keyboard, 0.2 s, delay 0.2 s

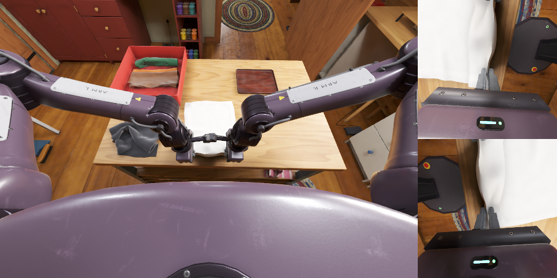R 75 570 236, -14 98 13, 0 -13 99, 7. L -69 571 233, 14 98 13, 0 13 -99, 5. Base. Head 0 63. Camera 603, 0 89 46, 100 0 0

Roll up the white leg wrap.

R> r4 w4 k6 x1 L> a1 r4 w4 k5
